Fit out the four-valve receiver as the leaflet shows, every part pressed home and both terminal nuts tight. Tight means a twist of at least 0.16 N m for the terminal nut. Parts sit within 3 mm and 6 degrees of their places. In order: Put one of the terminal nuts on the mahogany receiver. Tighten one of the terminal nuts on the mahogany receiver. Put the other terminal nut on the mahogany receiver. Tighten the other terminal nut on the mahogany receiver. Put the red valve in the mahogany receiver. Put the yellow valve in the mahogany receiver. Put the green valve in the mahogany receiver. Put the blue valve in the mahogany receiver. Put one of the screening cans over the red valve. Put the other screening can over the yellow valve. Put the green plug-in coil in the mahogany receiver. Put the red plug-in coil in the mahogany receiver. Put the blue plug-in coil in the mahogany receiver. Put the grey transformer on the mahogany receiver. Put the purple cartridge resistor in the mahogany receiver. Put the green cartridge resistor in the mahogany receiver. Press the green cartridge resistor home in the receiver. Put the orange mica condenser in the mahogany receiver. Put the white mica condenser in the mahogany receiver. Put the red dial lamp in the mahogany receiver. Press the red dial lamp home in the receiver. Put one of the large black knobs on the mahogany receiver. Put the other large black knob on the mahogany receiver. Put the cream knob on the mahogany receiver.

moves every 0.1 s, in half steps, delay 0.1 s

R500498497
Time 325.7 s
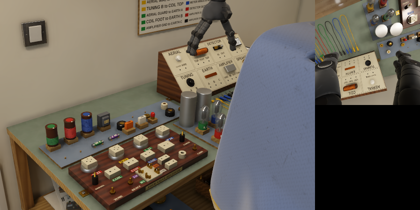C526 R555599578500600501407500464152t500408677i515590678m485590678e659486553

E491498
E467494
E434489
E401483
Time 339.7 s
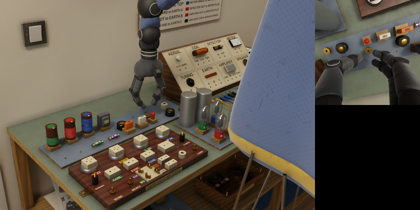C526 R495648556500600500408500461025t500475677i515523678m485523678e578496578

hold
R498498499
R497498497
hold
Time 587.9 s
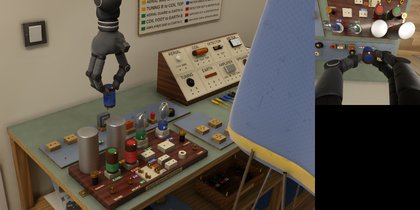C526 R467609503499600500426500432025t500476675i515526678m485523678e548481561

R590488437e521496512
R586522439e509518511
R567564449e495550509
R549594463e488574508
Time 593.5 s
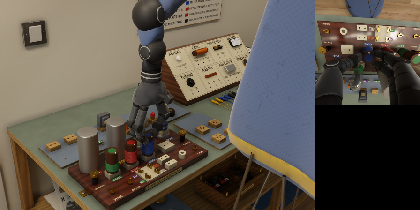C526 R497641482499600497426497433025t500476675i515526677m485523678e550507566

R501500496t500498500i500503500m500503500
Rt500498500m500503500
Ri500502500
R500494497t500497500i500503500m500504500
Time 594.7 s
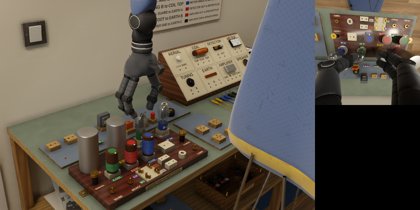C526 R488621493499600497426497433053t500461677i515537678m485537678e555491567

R426524582
R429534581503500500500e484522494
R430540580e478518489
R430540577504498501500
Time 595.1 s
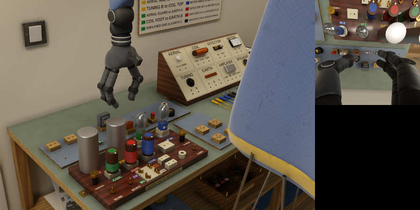C526 R472624512501600497427499432053t500461677i515537678m485537678e553493567

R436542569
R446542561
R461540543
R475532526
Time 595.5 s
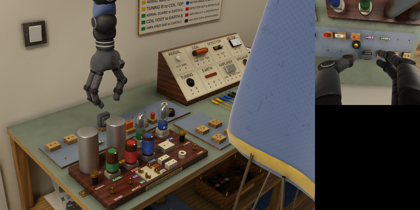C526 R459634528501600498427500431053t500461677i515537678m485537678e548499564

R489518509
R498504499503500503500
hold
R500498497
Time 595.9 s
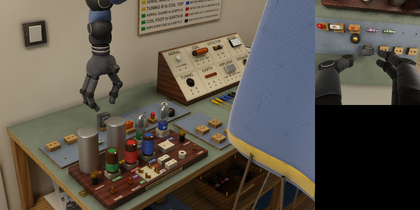C526 R456638532501600499427500431053t500461677i515537678m485537678e546502563

hold
hold
hold
hold
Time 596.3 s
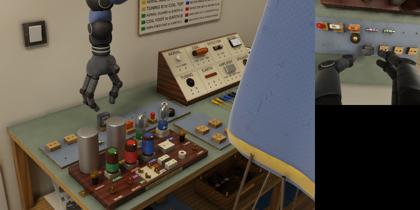C526 R455639532500600500427500431053t500461677i515537678m485537678e546502563

hold
R503520497e493512496
R503544497500502500500
R501552496
R501546496
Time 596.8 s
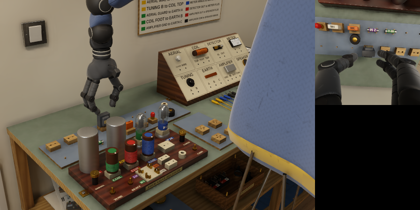C526 R456643532500600500427500432053t500461677i515537678m485537678e545504563

R500524497
hold
hold
hold
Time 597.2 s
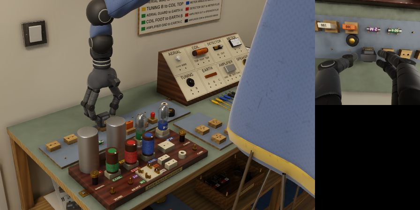C526 R456650532500600500427500432053t500461677i515537678m485537678e544509562

Rt500504500i500496500m500496500
Rt500505500m500495500
Rt500505500i500496500m500495500
Rt500505500i500496500m500495500
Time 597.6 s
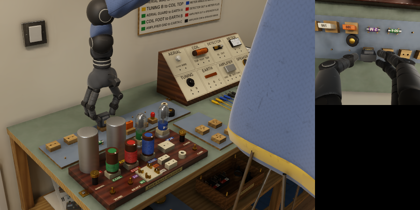C526 R456650532500600500427500432047t500464677i515534678m485534678e545509562

Rt500505500i500496500m500495500
Rt500505500i500501500m500495500
Rt500501500i500499500m500499500
Rt500505498i500496499m500496499
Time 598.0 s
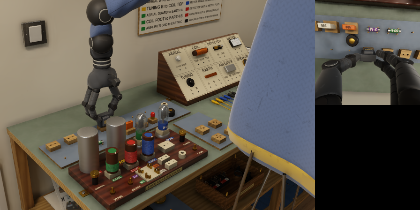C526 R456650532500600500427500432040t500469677i515533678m485531678e544509562

Rt500509497i500492498m500493498
Rt500508498
R500496497t500508498m500493498
R500492497i500493499
R498486499
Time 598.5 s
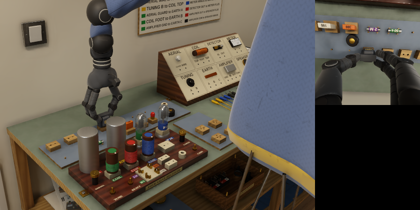C526 R456650532500600500427500432037t500470676i515532678m485529678e545509562

R498482499t500509498i500492499
R500480497
R500478497t500510497i500491498m500493498
R500476497t500511496i500490497m500492498
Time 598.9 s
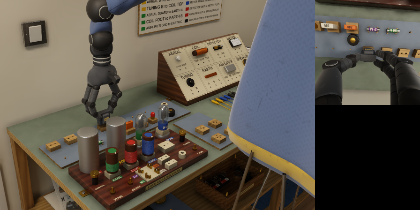C526 R456647532500600500427500432037t500471677i515532678m485529678e545508563

R500478497
R500480497
hold
hold
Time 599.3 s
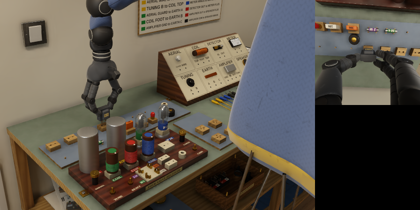C526 R456643532500600500427500432036t500471676i515531678m485528678e546505563

hold
R511478491t500520493i500483495m500485496e503484500
R525458482t500532486i500473491m500475491
R543438471t500536483i500469489m500473490
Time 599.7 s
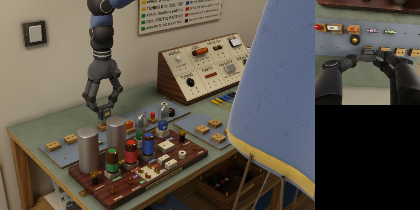C526 R457641531500600500427500432034t500472676i515531678m485527677e546503563

R556424461t500537482i500467488m500473489
R570422454500502497500e539454519
R575420451t500536483e540452518
R577418449e546450517
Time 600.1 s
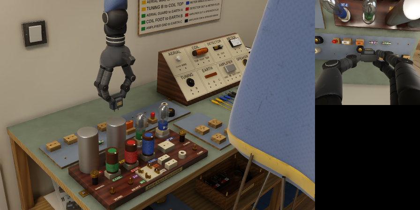C526 R470625523500600500426500433033t500473675i515531678m485526677e555494568

R580426445498502499500e545458515
R586440441e545464515
R594460438498502496500e540480515
R598486436498502496500e532500514
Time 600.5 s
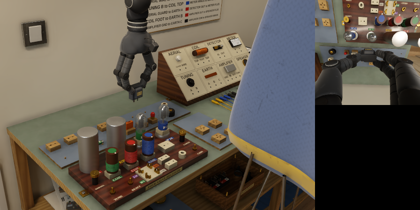C526 R488612511499600500425500434033t500473676i515531678m485526677e565483571

R591510438e524516515
R574554450e508546512
R552588463e494570508
R539602473497502497500e492584506
